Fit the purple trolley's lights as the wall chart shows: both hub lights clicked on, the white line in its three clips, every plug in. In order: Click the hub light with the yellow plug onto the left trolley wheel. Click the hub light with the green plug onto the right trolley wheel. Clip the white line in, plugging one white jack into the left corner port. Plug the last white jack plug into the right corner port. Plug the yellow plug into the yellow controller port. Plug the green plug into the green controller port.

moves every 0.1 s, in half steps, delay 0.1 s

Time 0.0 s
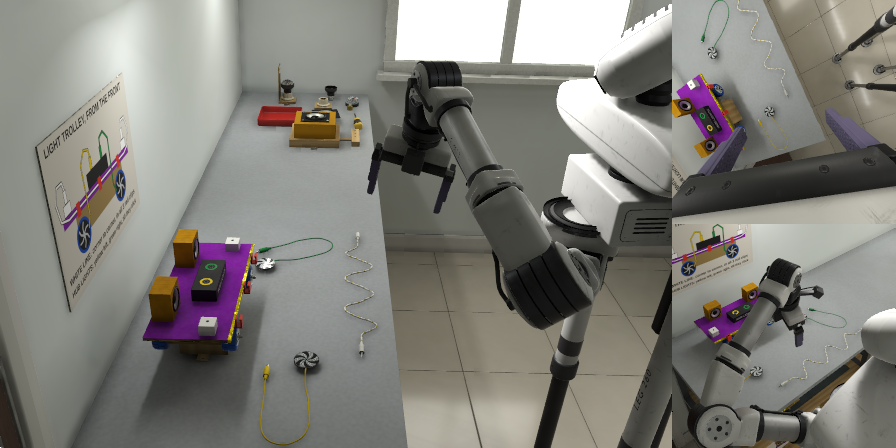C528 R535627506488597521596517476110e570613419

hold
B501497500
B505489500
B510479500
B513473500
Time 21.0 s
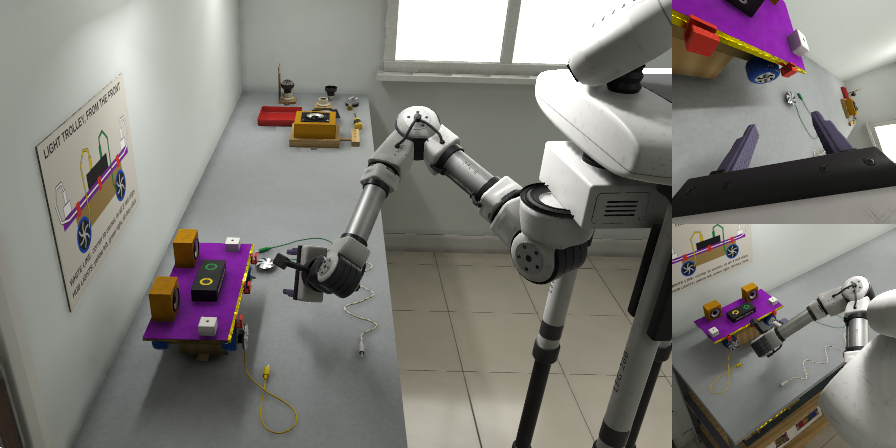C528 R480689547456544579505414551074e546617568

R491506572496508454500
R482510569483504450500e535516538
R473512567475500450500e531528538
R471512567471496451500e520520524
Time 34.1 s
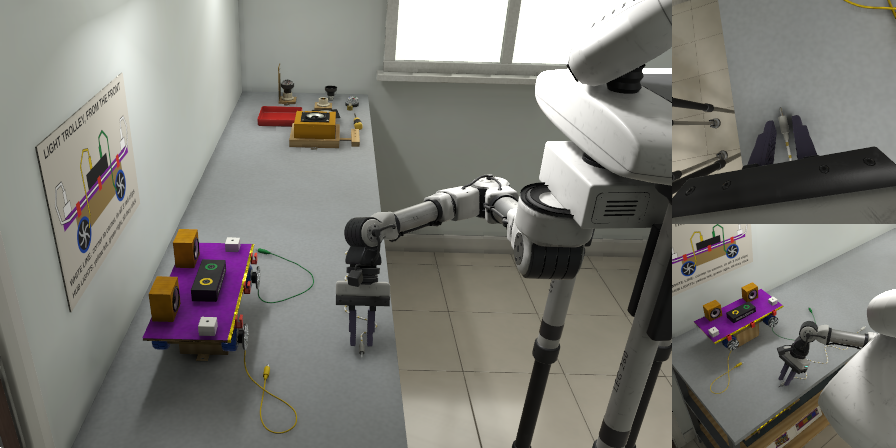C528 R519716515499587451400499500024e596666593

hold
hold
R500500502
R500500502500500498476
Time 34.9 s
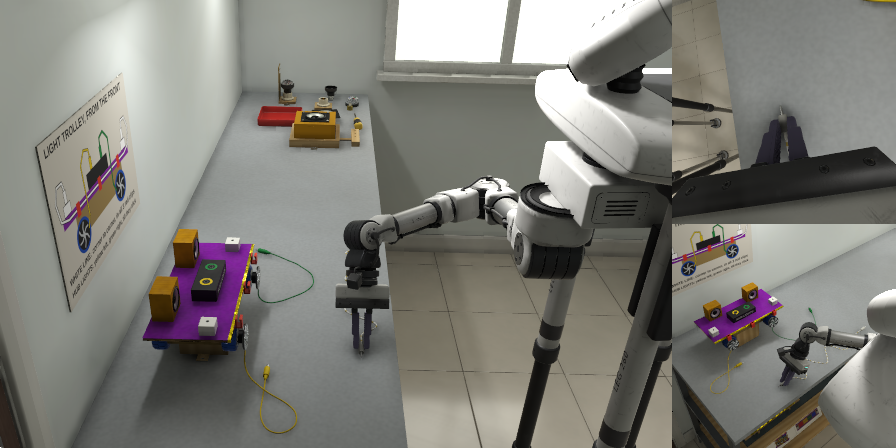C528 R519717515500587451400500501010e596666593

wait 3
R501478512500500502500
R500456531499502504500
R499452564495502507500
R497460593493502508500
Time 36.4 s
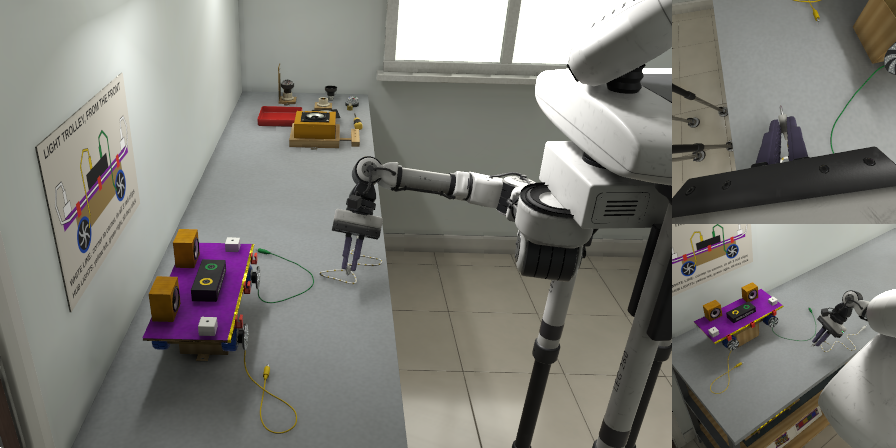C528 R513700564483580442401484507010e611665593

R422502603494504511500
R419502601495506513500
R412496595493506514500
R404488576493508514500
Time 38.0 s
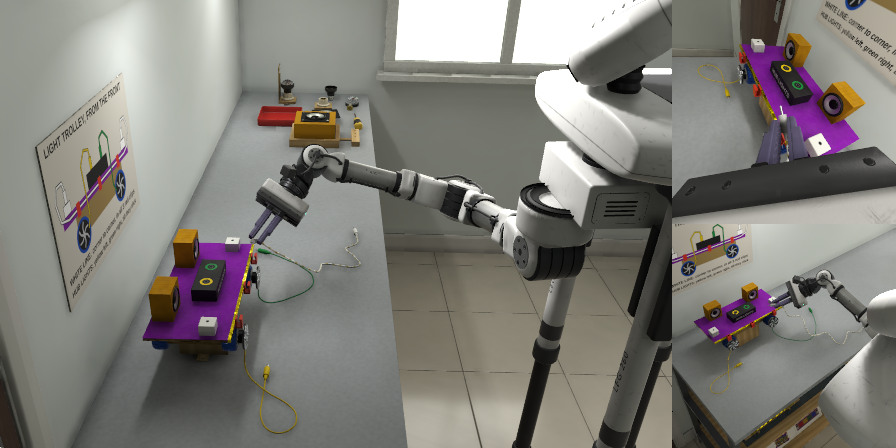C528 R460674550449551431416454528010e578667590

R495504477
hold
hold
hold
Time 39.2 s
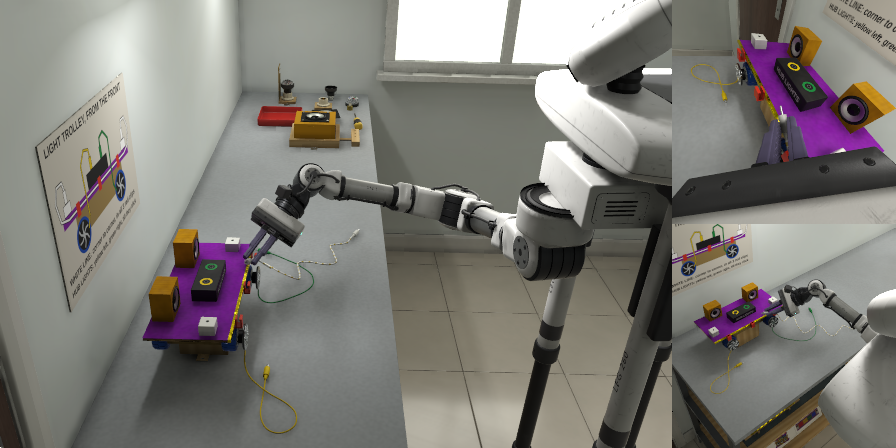C528 R459683543448551431416454529010e578672588

R504498469
R499490459
R498478451
R497472449
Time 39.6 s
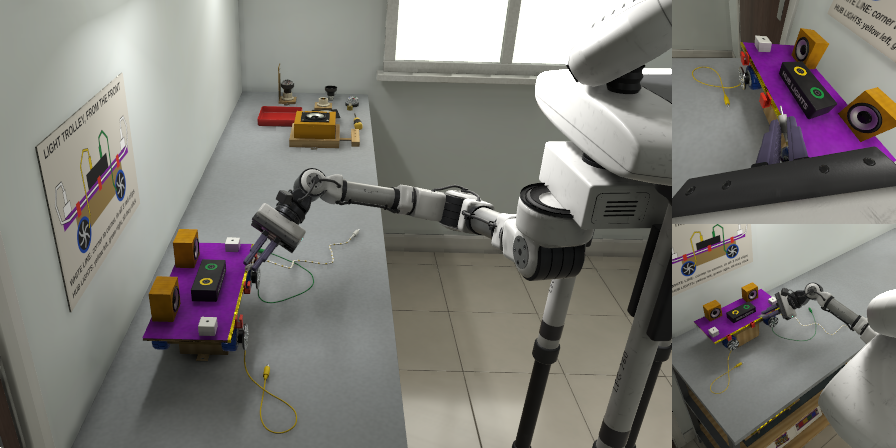C528 R459683538448551431416454529010e578672588

R498478443
R499490439500500500500
R499496439
R498498443
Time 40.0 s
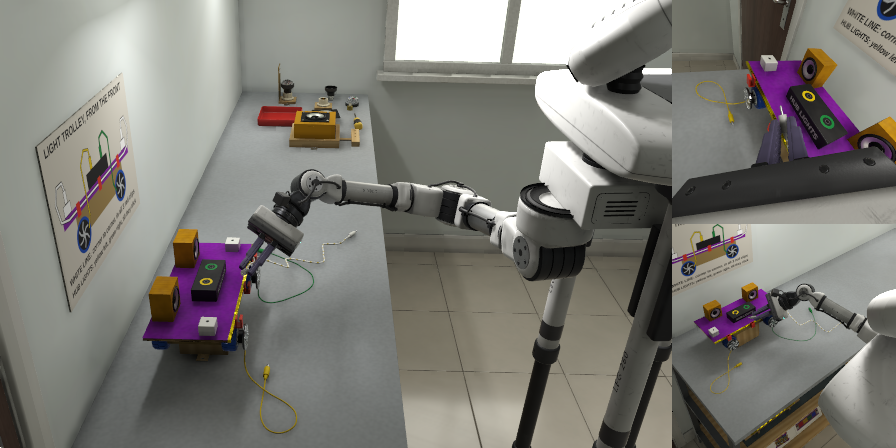C528 R459678525448551431416454529010e575669588

R497502458
R500504471
R499512486
R501520494
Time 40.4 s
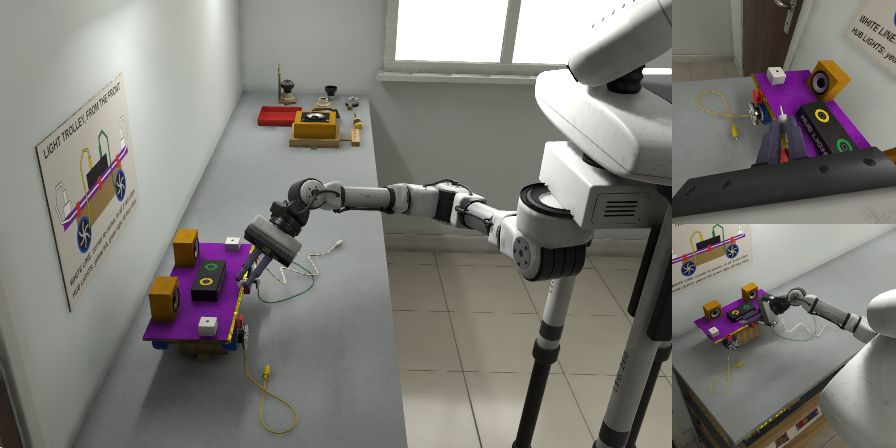C528 R458678516448551431416454529010e572667588

R501522496
R501520496
R502514489
R503508483
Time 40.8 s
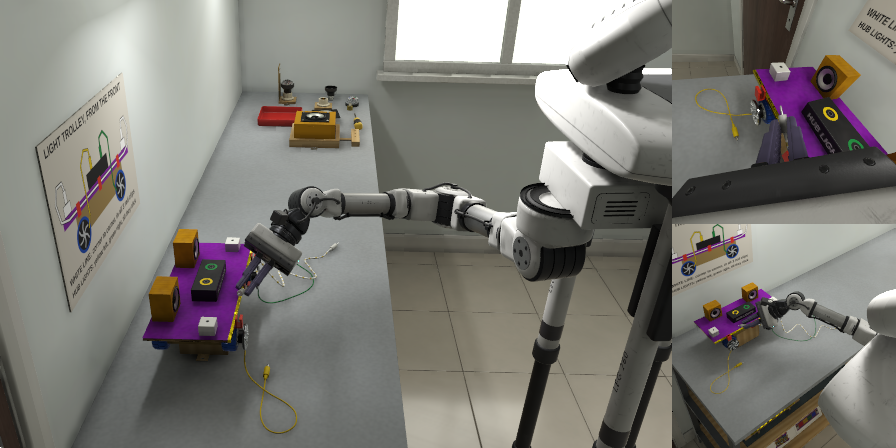C528 R459683514448551431416454529010e572670587

R502500471
R499492459
R498478451
R497470447
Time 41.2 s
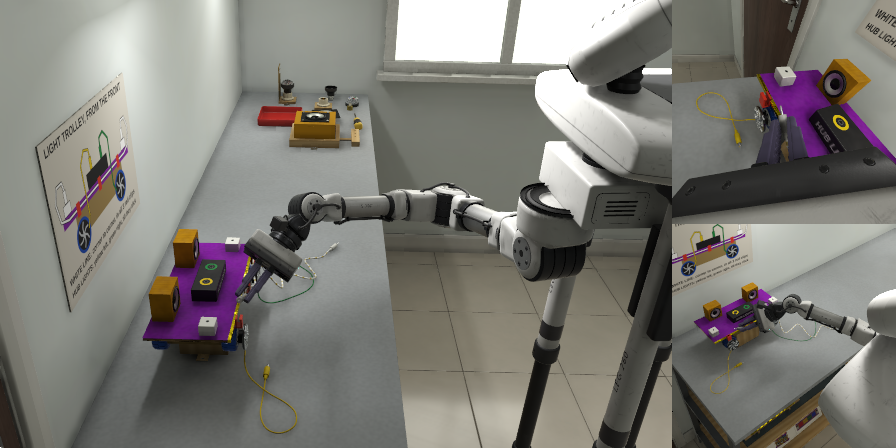C528 R459683510448551431416454529010e570669587

R498476443500500500500
R499490439
R497498439
R498500443
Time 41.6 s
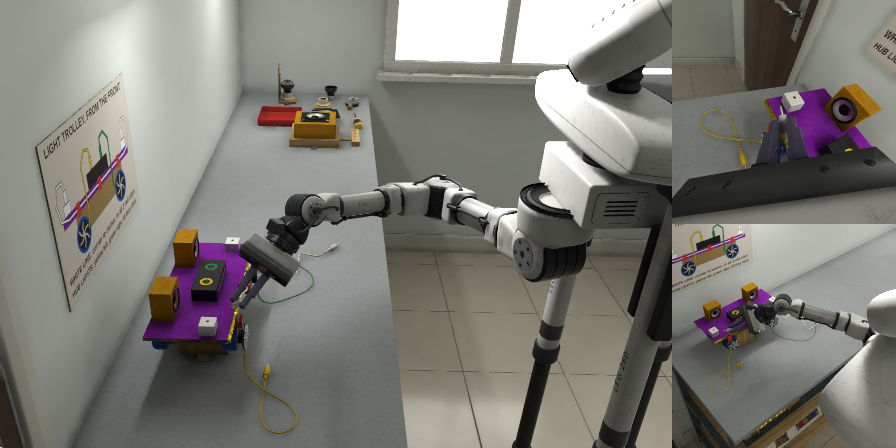C528 R459678496448551432416454529010e564663585

R499500457
R500502471
R501512485
R501520494e498500498
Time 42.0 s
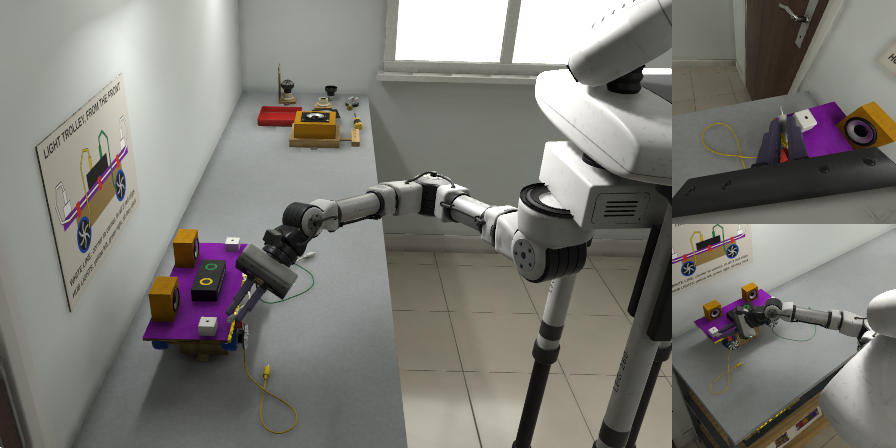C528 R458678487448551431416454529010e559660583

R499522496e500500500
R501520496e500508498
R504516489
R502508481
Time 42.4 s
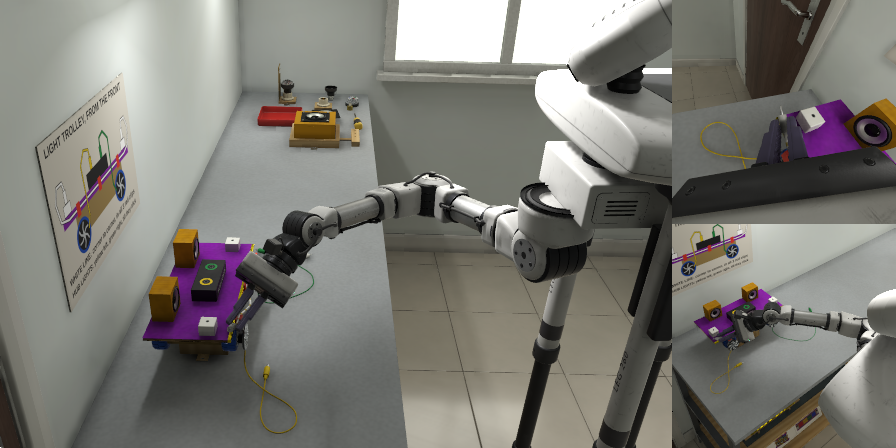C528 R458683485448551431416454529010e559661583

R504506469
R503506456
R502506444
R503508436
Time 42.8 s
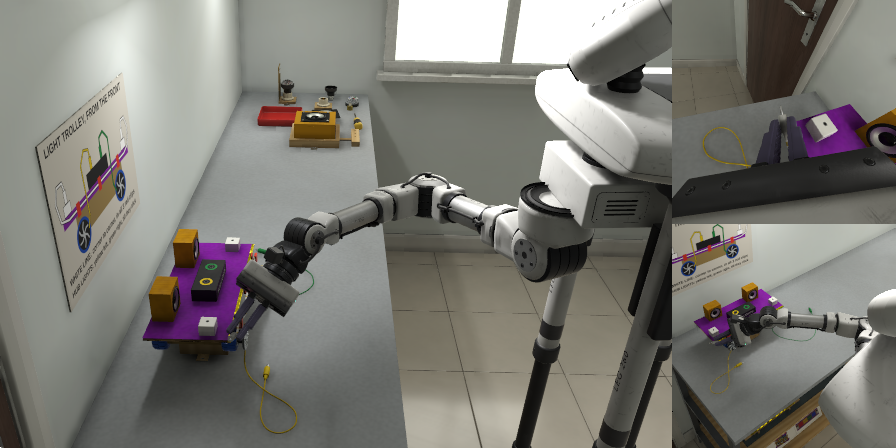C528 R459684480448551431416454529010e556660581

R503506436500500500500
R503504448
R504504471
hold
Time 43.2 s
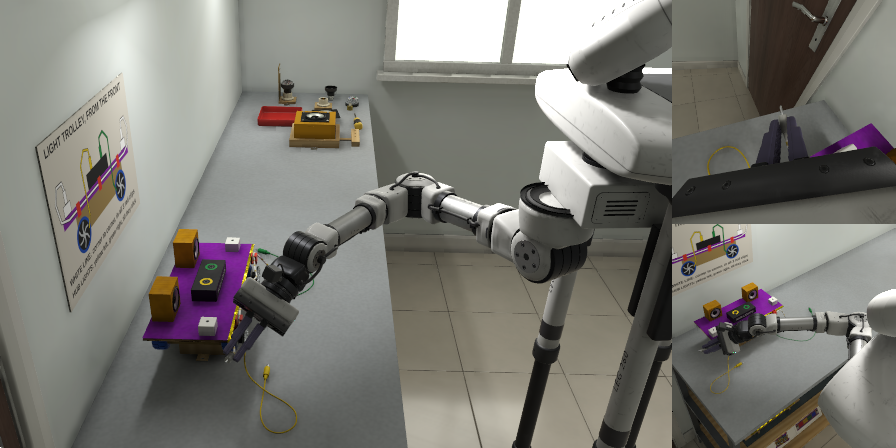C528 R460685468448551431416454529010e548657577

R500500500
hold
hold
hold
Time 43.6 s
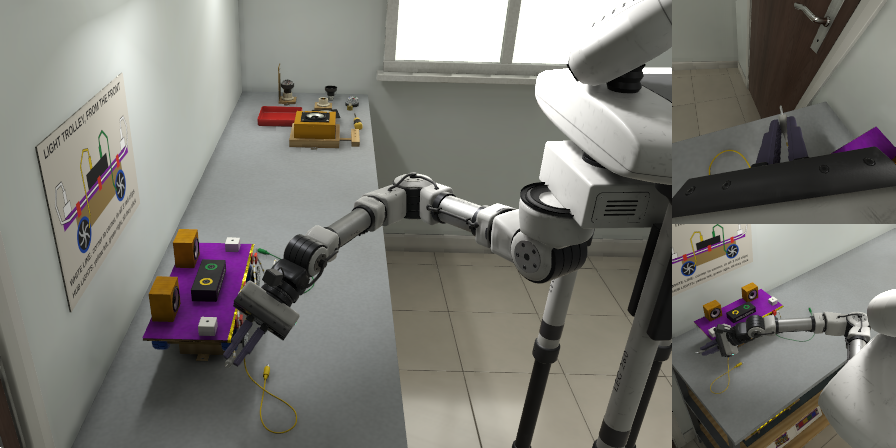C528 R460686466448551431416454529010e548658576

hold
hold
hold
hold
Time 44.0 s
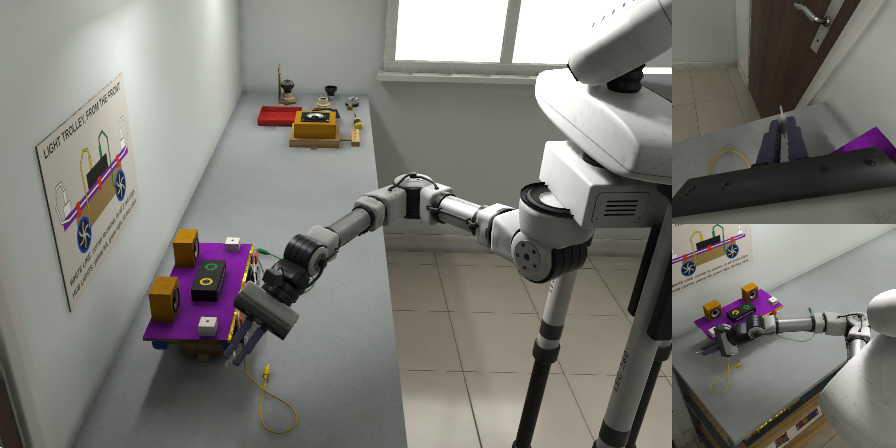C528 R460685466448551431416454529010e548658576

hold
hold
hold
hold
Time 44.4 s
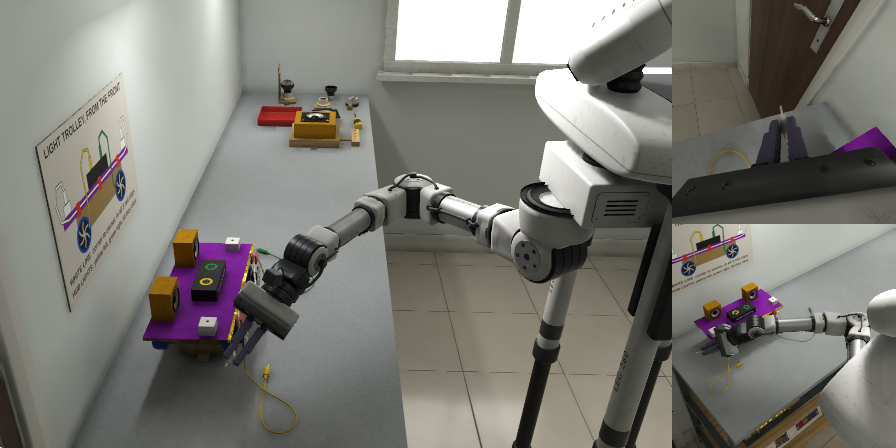C528 R460685466448551431416454529010e548658576

hold
hold
hold
hold
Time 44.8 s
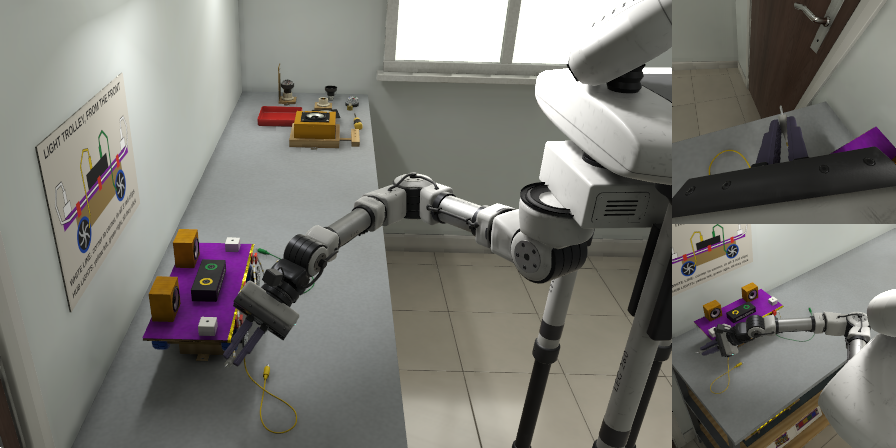C528 R460685466448551431416454529010e548658576

hold
R497508484504504489500
R495516466505508476500
R493524448509514465500
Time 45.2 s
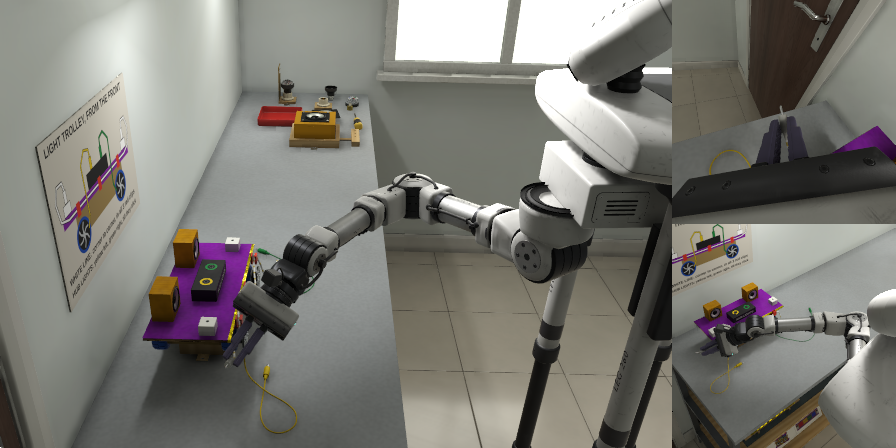C528 R460686466448552432416454530010e546657575

R493532440511518457500
R494534432515522454500
R493534430517524453500
R491532430519528453500
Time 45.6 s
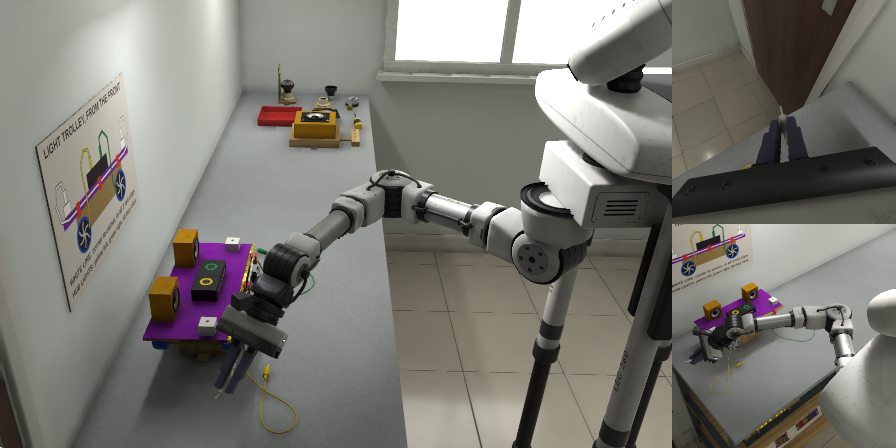C528 R458692454458569441410477537010e532650561

R491530439517532457500
R482522471514540468500
R469512507510550481500
R465506526508554490500
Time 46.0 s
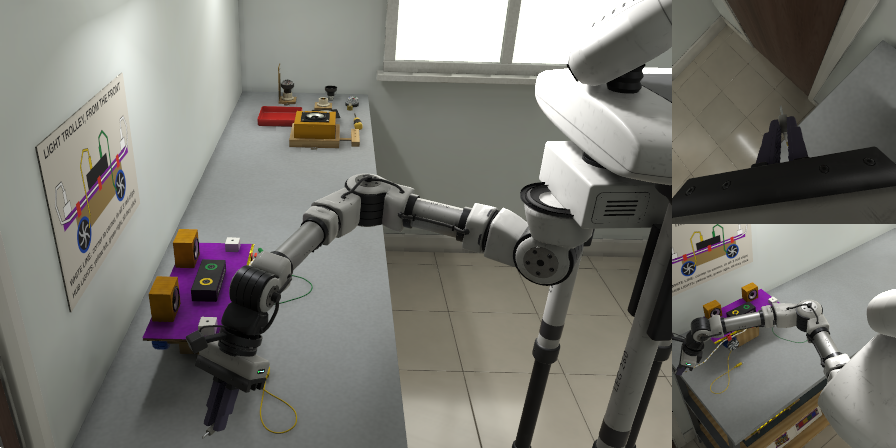C528 R455699441473588461419501559010e519643540

R464504530507556494500
R464506530505556497500
R462504531503558497500
R464504530502558500500
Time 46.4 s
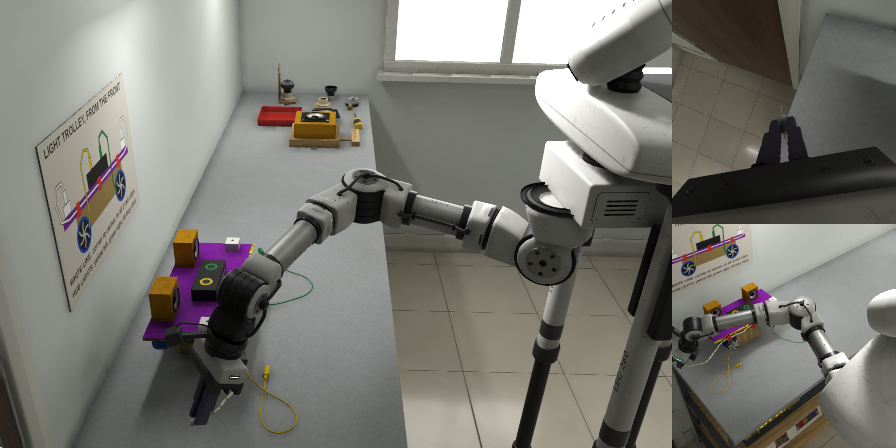C528 R449700446466591476446502584010e517638535

R464504530502556502500
R469498529502556502500
R476490530500556498500
R486476532494552489500
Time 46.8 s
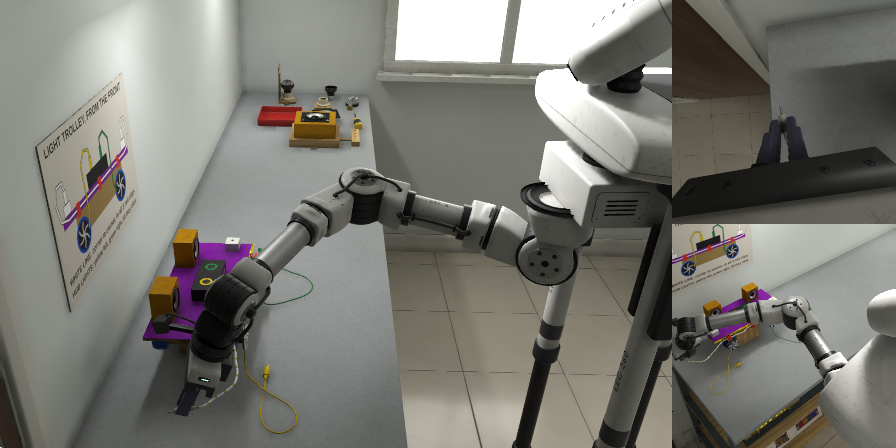C528 R440700453460592496491501600010e516636529

R498464531488550480500
R505458532487550476500
R504456530491550475500
R505456532493552475500
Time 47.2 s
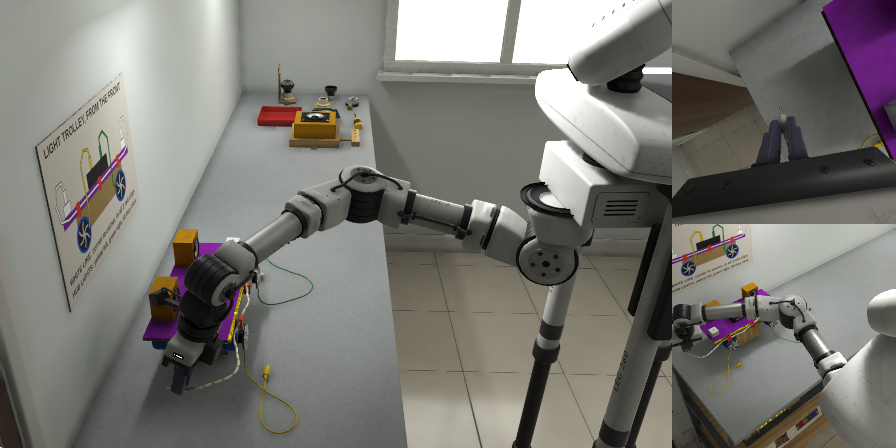C528 R439694460471596502530507595010e516633526

R505456532493552477500
R507458531493550479500
R508460529492550481500
R510466528482548483500
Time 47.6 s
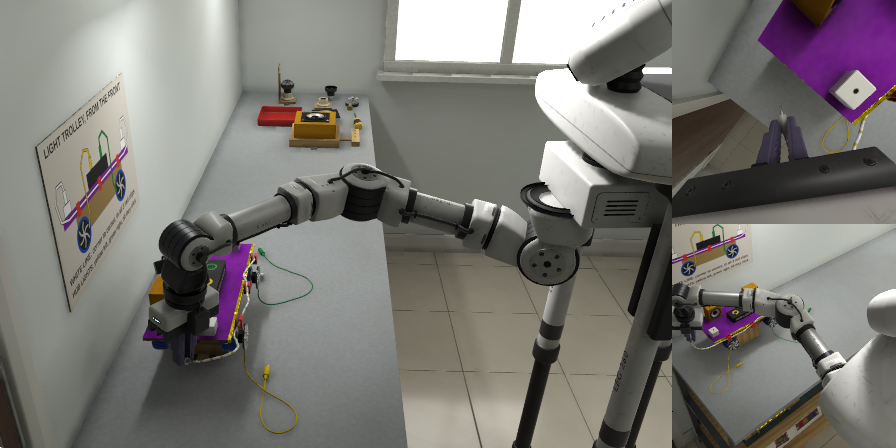C528 R440684467490599504565504576010e515630522

R513472530473546487500
R513474532471546488500
R513472530470546484500
R514472528470546482500
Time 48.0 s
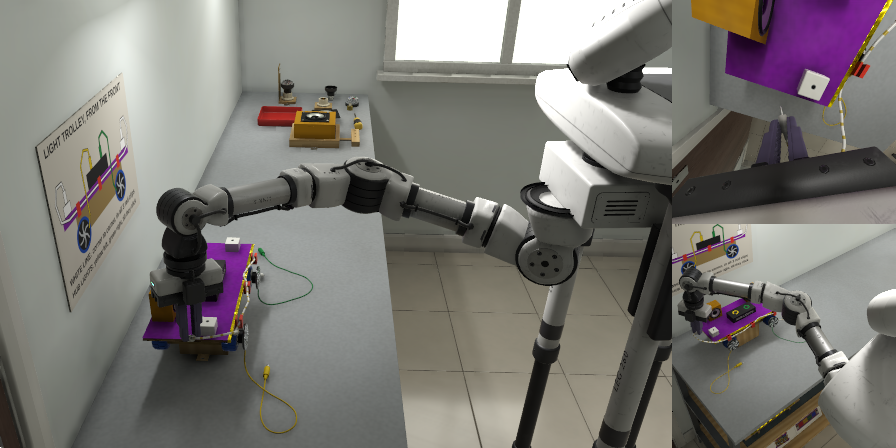C528 R442677473499599489588506548010e517630530

R512474528472544482500
R509482523469542490500
R505492515465542501500
R505496513463542510500
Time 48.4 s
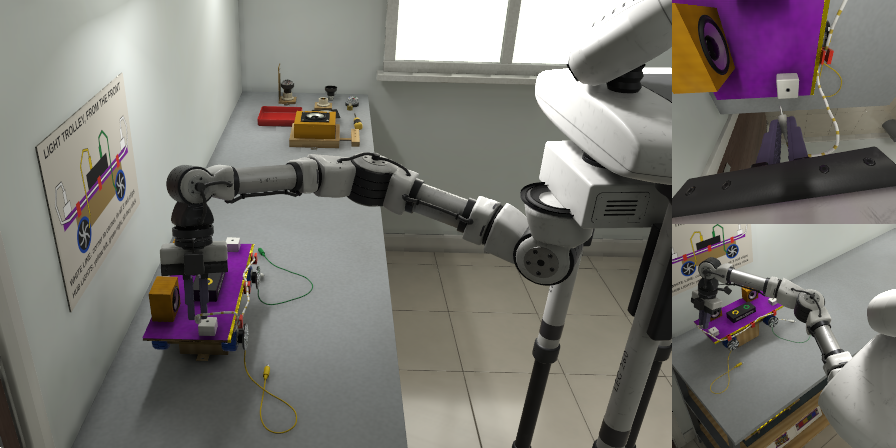C528 R445672479502594466599503515010e521632542

R503496512462540512500
R502496510459538511500
R502496510457538509500
R503496512457536507500
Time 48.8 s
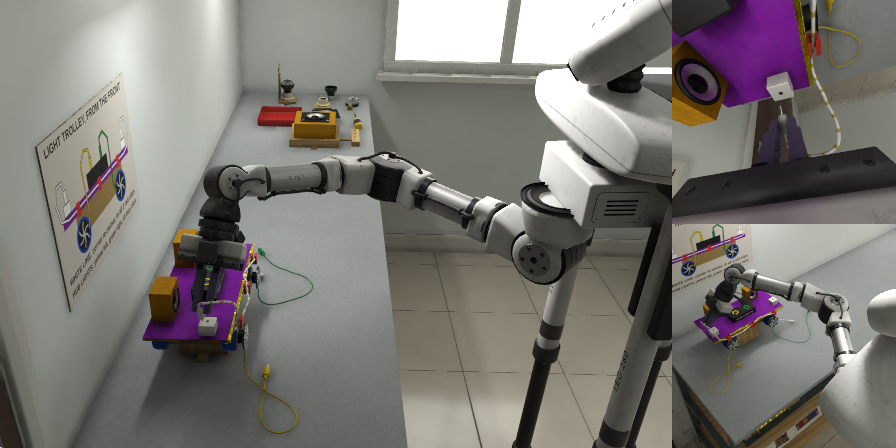C528 R446671481482580444598510482010e532640561

R503494512457532507500
R503496512460528504500e548570541
R503498512466522503500e541564530
R501502516476514503500e531546520
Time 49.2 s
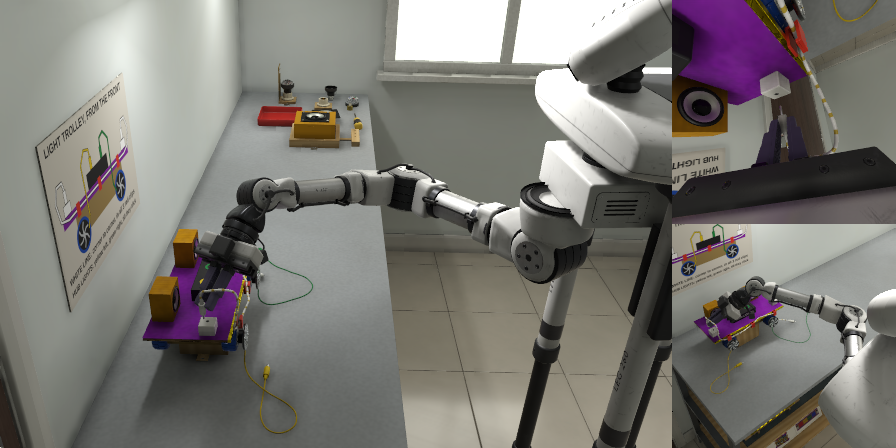C528 R446670484462558428590505456010e544654573

R502508518486508501500
R501508512
hold
R500500500500500500500
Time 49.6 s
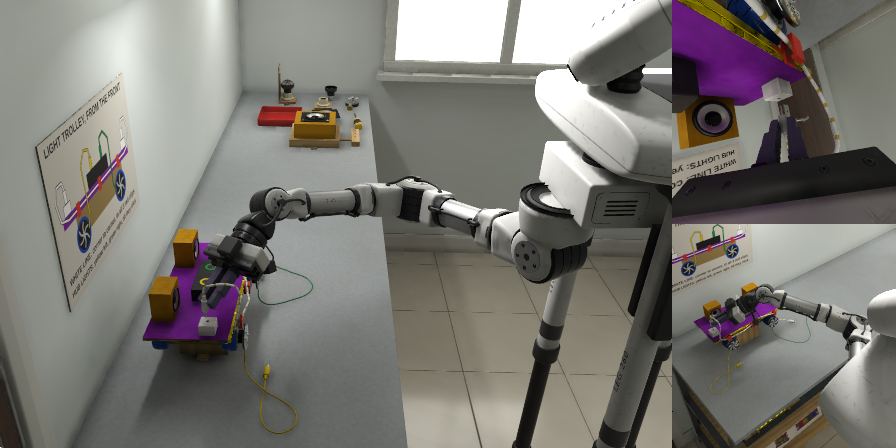C528 R447671487456549425586500450010e549661576

hold
hold
R500506500
R502510500502500500500
R502512500
